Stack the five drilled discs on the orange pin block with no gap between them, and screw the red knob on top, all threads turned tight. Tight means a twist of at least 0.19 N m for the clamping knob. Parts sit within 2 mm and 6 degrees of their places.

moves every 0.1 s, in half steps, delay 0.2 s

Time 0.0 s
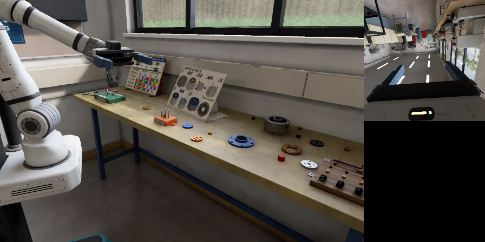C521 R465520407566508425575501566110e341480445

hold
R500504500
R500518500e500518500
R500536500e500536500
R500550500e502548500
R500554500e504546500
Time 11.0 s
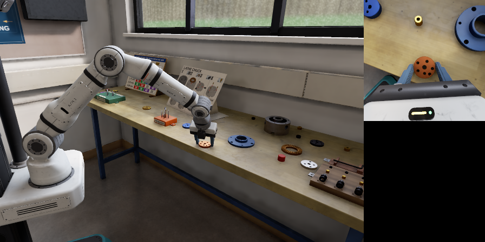C521 R525622490514590541594500467058e436524455

R500480500
R498460500500504498500
R493442507500516498500
R486430518500532500500
R479432530500548500500
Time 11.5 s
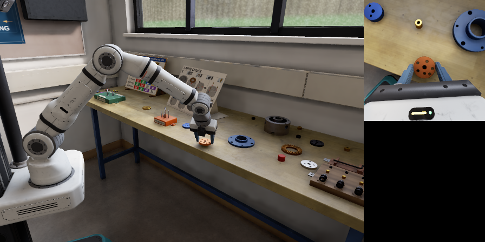C521 R525618490515590541594500465058e435523455

R474442539500558500500
R468454544500560500500
R468462544500558500500
R470468543502556500500
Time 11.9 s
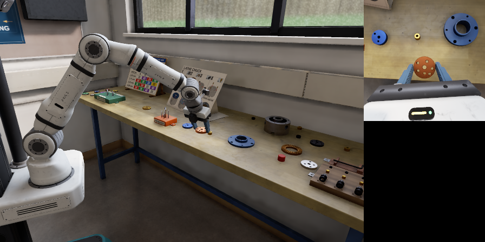C521 R521606496528590533577500436058e424514458

R470474541502554500500
R470478539502552500500
R470480539500550500500
R470482541500550502500
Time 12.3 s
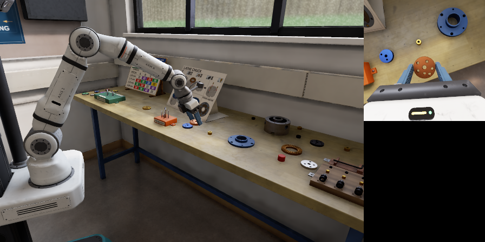C521 R515600505539590520547500412058e413509463

R468482544502552500500
R467482546502556500500
R463484550502560500500
R461486552500564500500
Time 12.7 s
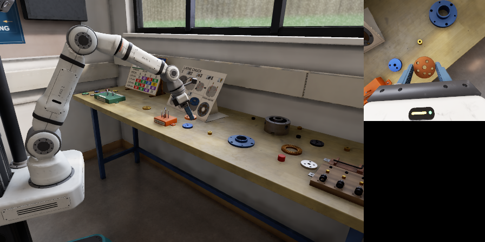C521 R508597513544590506514500401058e408507468

R460488555500564500500
R460488555502564500500
R460488555502564500500
R460490555500564500500
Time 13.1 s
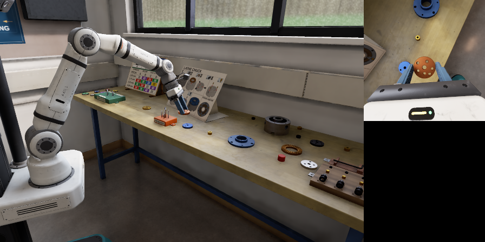C521 R501594524542590487471499404058e407509476

R460490555500564500500
R460492555500564500500
R458494555500564500500
R458494555500562500500
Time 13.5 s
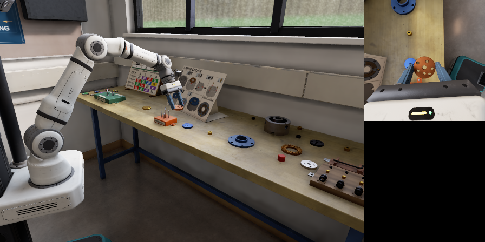C521 R492592535532590470432500426058e409515487

R458494555500562500500
R460492555500560500500
R458494555500556500500
R461496552500546498500
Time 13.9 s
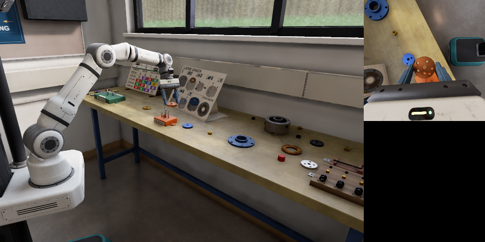C521 R484591546516590459407499462058e414524499

R463500548500532498500
R472504537500516500500
R484504522500506500500
R495502509
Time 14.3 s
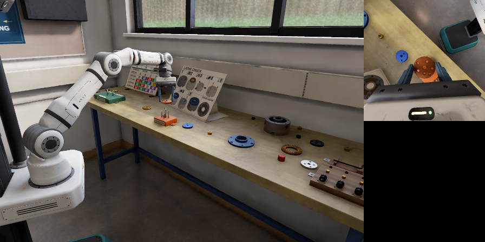C521 R476591556504590456400500490058e416534508

hold
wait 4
R500502500
R498510500
R498524504
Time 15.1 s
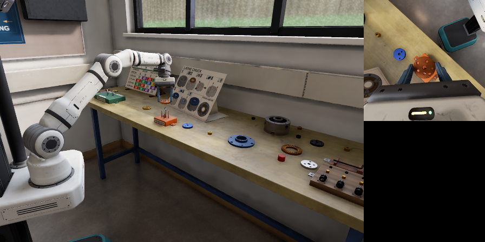C521 R475592558504590456400500491058e416536510

R497534508500502500500
R499536510
R499532508
R498526504
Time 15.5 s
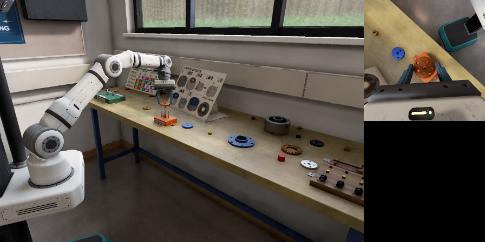C521 R475596559504590456400500492058e417537511

R498528500
R500530500
R500534500500500502500
R500534498
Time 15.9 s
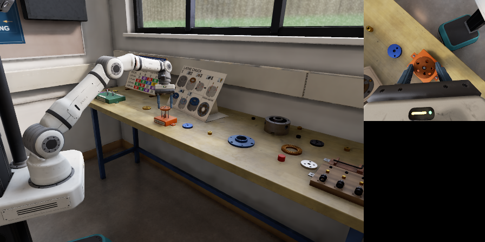C521 R475603560504590456400500492058e417538512

R500532498
R500530500
R500528500
R500520500
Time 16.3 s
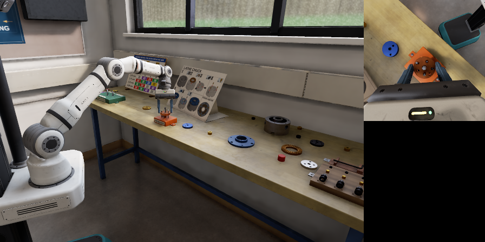C521 R475610560503590456400499492058e418540513

R500510500
hold
R498500498
hold
